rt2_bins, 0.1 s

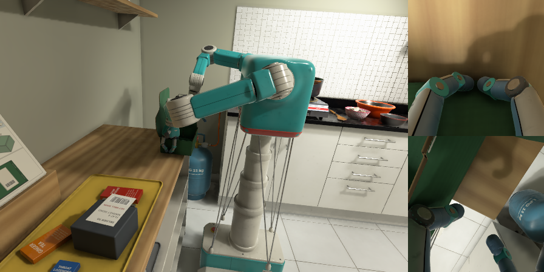R 387 -166 913, 14 0 -99, -24 -97 -3, 37, tips 0 -25 123, 96 0 108, 0 25 123, -97 0 107. L 438 83 824, 8 3 -100, 69 72 8, 9, tips 0 12 122, 12 0 123, 0 -11 123, -12 0 123. Base. Camera 201 1055 1303, 7 -93 -37, -99 -10 7

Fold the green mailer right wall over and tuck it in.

0 124 135 128 125 125 142 179 128 128 127 128 128 128 128 128 128 128 128 128 128 128 128 128 128 128 254 128 128 128 128 128 128 128 128 128 128 128 128 128 128 128
